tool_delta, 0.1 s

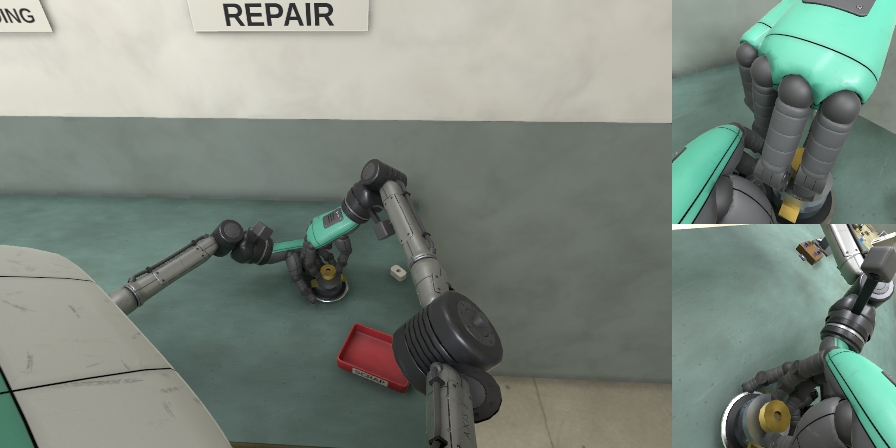R -29 625 577, 0 100 0, -99 0 -12, 23, tips 13 27 124, 24 67 125, 6 63 125, -10 40 61, -21 40 54. L -38 673 580, 57 71 -42, -59 0 -80, 48, tips 16 -5 125, 14 -90 126, 6 -45 63, -10 -43 56, -22 -42 51. Base. Camera 687, -1 66 75, 100 2 0

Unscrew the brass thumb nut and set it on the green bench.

R501499500501500512501t501501500i500501500m500501500r500500502l500500502 L500500500500500500485t501472497i502525499m500500501r500501500l500500500 B500500500
